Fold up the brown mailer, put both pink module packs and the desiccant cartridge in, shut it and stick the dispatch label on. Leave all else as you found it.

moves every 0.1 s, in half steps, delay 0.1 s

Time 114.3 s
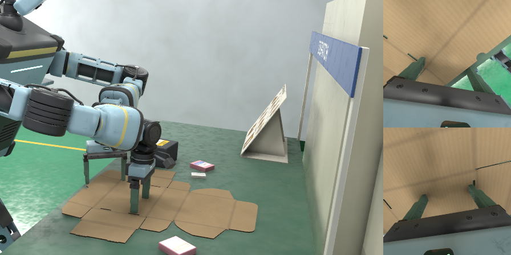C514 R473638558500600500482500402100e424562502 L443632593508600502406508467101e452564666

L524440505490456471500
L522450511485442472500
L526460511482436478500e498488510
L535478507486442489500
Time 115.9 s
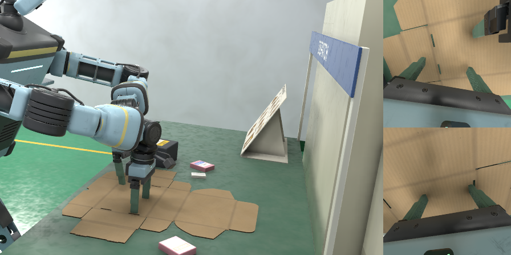C514 R473638558500600500482500402100e424562502 L465627593521598502444513418100e452563668

L460452508498500489500e501476515
L449456510498500489500e500480508
L444462513497498493460e500484510
L447470530492486500460e493490533
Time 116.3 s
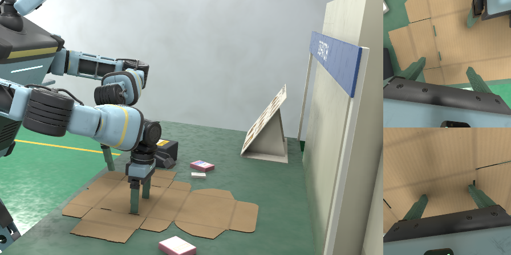C514 R473638558500600500482500402100e424562502 L453617595528596500445516418096e452559671

L449480551484472507460
L452488566479460514460
L455500570476456516460
L465528562481462512460
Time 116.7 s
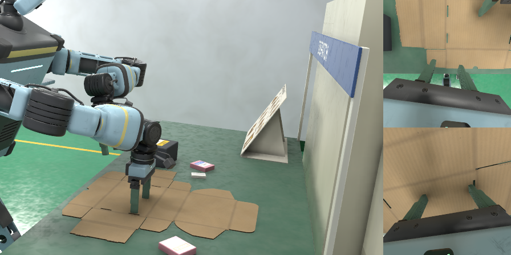C514 R473638558500600500482500402100e424562502 L442614609522597492469499405038e446561688

L478554547486474509461
L492564529493486507500
L502558513e487524516
L505536503
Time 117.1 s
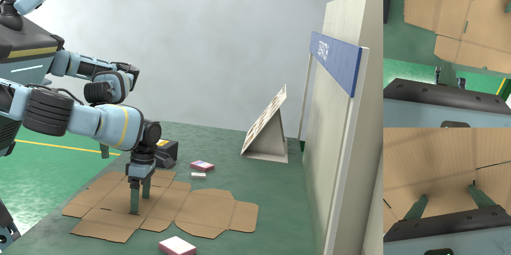C514 R473638558500600500482500402100e424562502 L439626616519597488482491402000e439568698

hold
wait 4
L504502499
L506504499
hold
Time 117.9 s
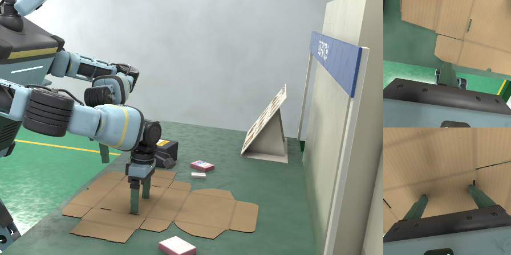C514 R473638558500600500482500402100e424562502 L439627616519597488481492402000e439568698

hold
L504502499
hold
L504502493502508500540
L504500482506524501540
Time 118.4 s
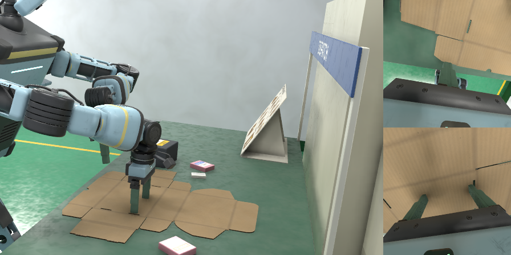C514 R473638558500600500482500402100e424562502 L439628615519598488479492403007e440568697

L506500471509542504540
L506500458513558505540
L506500452517566506540
L504500450517570506540e534478432
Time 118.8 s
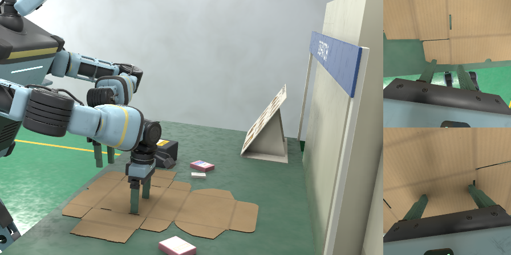C514 R473638558500600500482500402100e424562502 L440627607512599492443500418064e446566687

L506500450517572506535
L506500450517572506500
L504512458513562505500
L504530470510544502500
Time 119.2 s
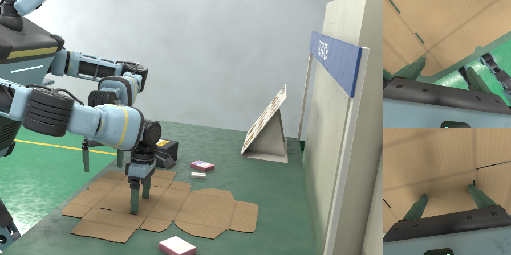C514 R473638558500600500482500402100e424562502 L440628597506600500410505458099e451563671

L504542482506526501500
L504540493
L504534499
L502530500
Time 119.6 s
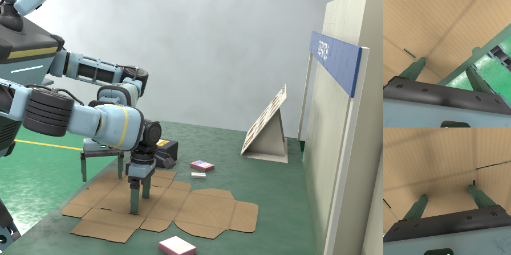C514 R473638558500600500482500402100e424562502 L440636594505600502405505468099e451567667

L502522498
hold
hold
hold
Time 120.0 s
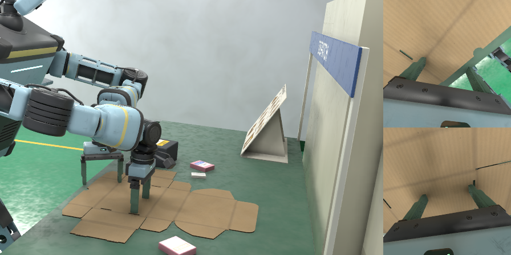C514 R473638558500600500482500402100e424562502 L440637594504600501405504469099e451568668

hold
hold
L515508497e502494490
L526504493503498496500
L535502491
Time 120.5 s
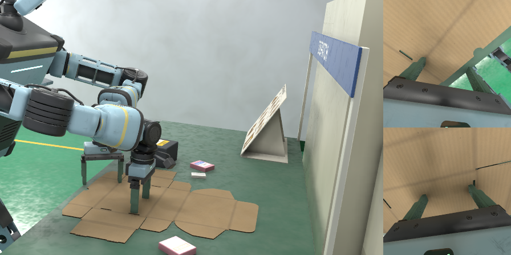C514 R473638558501600500482500402100e424562502 L441637594503600501405503469100e451567667

L530502492
L522500494
L517496495499496494500
L517496495
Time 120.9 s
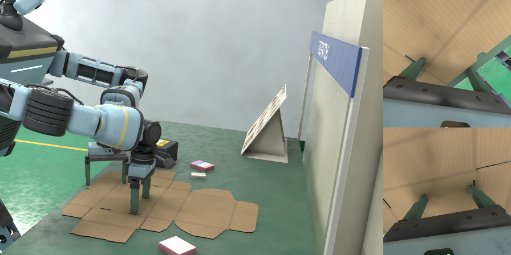C514 R473638558501600500482500402100e424562502 L444637593503600502405503470101e451567666

hold
L517498495
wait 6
L517496495497494495500
L517492495
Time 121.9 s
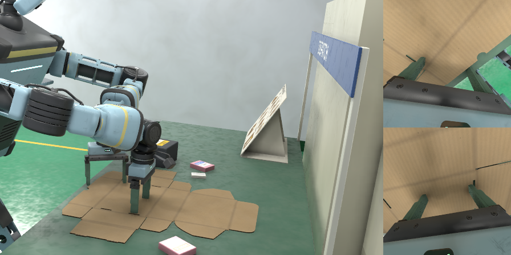C514 R474638558501600500481500402100e424562502 L444636593504600503405504470101e452566666

L517486495497494493500
L517484495498494491500
L519484496
L519484496497494493500
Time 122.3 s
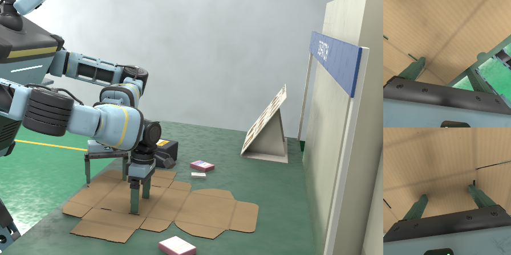C514 R474638558501600500481500402100e424562502 L444634593506600502405507470101e452565666

hold
hold
hold
L519480496496490489500
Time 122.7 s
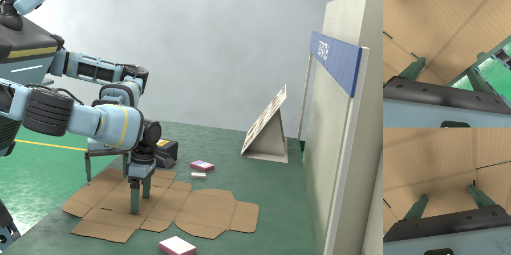C514 R474638558501600500481500402099e424562502 L444633594507600502405508469101e452564667

L523462497493482482500
L526452501489462475500
L518456510485444472500e501482515
L522464513484434478500e499490514
